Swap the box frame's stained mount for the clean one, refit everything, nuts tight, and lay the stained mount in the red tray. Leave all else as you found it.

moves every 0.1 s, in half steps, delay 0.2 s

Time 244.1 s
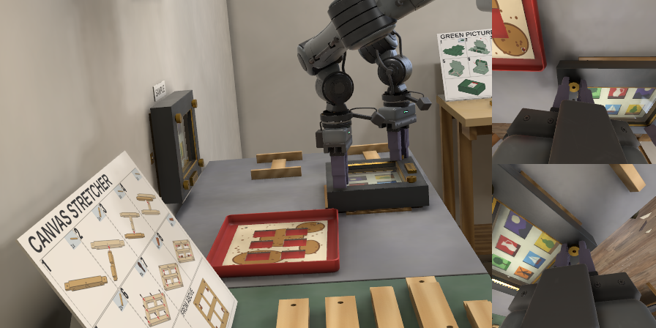C512 R585598688500600500573500568021e592489752 L542598636500600500532500595020e548504568

R500500500500614500500 L500500500500614500500e490466512
R500500500500614500500 L500500500500616500500
R500500500500614500500 L500500500500616500500
R500500500500614500500e508506502 L500500500500614500500e491464516
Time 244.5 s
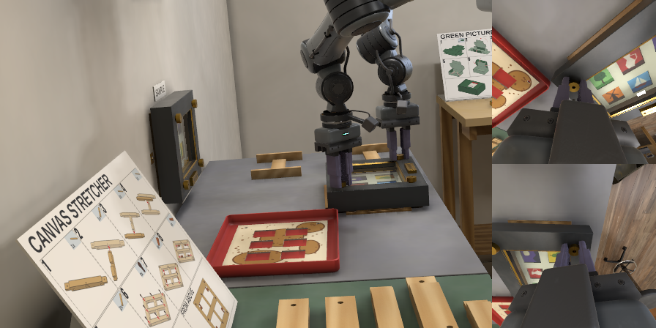C512 R585598688500600500600500490021e594492752 L542598636500600500592500538020e546497571

R500500500500614500500 L500500500500612500500
R500500500500614500500 L500500500500614500500
R500500500500614500500 L500500500500614500500e496460520
R500500500500616500500 L500500500500614500500
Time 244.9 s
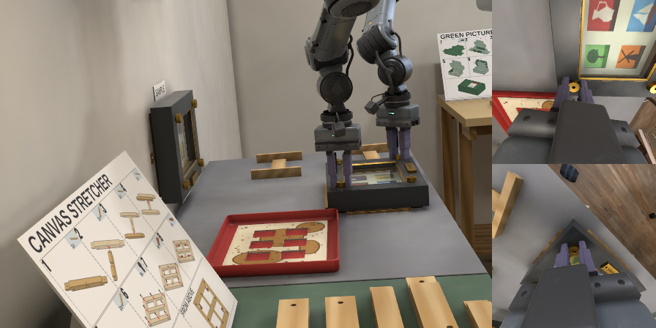C512 R585598688500600500557500418021e596494753 L542598636500600500589500454020e544489574

R500500500500616500500e507504504 L500500500500614500500
R500500500499614502500 L500500500500614500500
R499500502499614502500 L500500500500614500500
R499500502500614500500 L500500500499614502500e501488509
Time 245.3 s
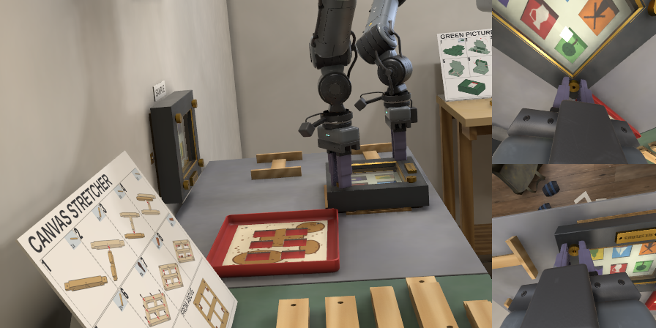C512 R585598688500600500474500403021e598496753 L542598636500600500523500403020e544481579

R499500502500614500500 L500500500500614500500e500502500
R500500500500616500500 L500500500500616500500e500498500
R500500500500616500500e504504501 L500500500500616500500e500498500
R500500500500616500500 L500500500500616500500e500502494
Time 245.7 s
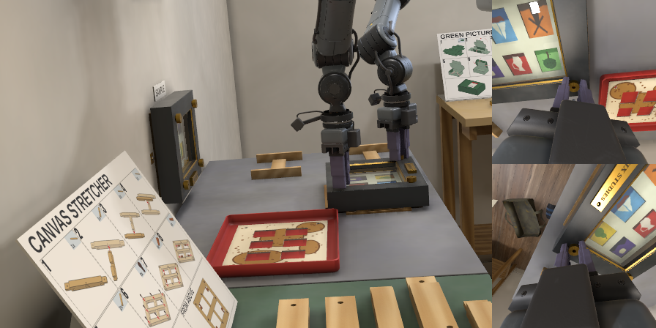C512 R585598688500600500406500467021e600498754 L542598636500600500433500426021e545479581

R500500500500616500500 L499500502500616500500e501500498
R500500500500616500500 L500500500500616500500e500498500
R500500500500616500500 L500500500500616500500e500498500
R500500500499616502500 L500500500500616500500e500498500
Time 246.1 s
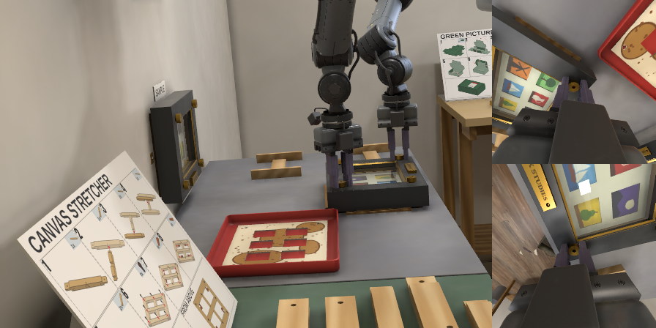C512 R585598688500600500414500550022e601499754 L542598636500600500400500504021e544479581

R498500499499616502500 L500500500501616498500e500498500
R499500502500618500500 L500500500500616500500e501492504
R500500500500608500500 L500500500500608500500
R499500502500568500500 L502500501500568500500
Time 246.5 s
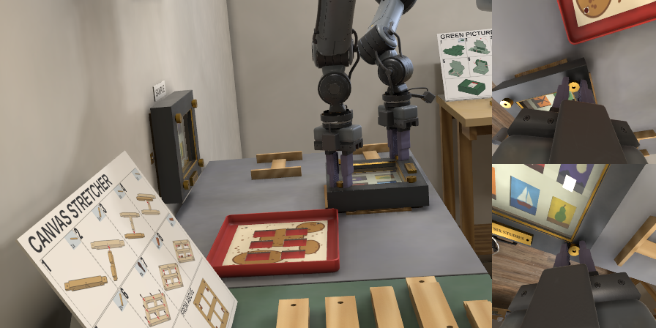C512 R585598688500600500472500596021e603501754 L542598636500600500430500571022e545478581

L502500501500526500500
R500500500500504500500
hold
hold
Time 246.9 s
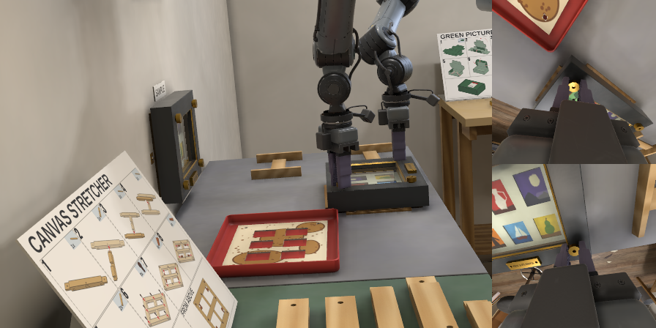C512 R585598688500600500512500599021e603501754 L542598636500600500464500593021e545476583

R500500500500500500523 L500500500500500500523
hold
hold
hold
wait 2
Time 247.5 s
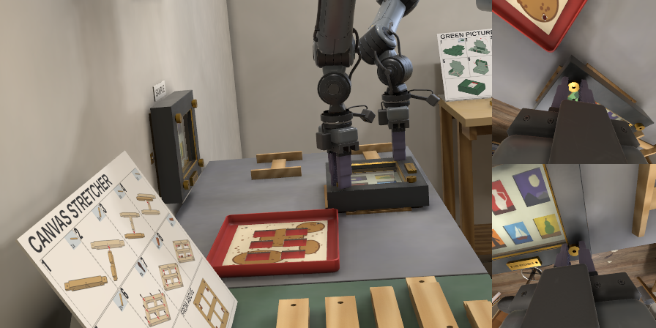C512 R585598688500600500513500599030e603501754 L542598636500600500464500593038e545476583

hold
hold
R500498500 L500496500
R500486500 L500486500
R499472502 L499472497
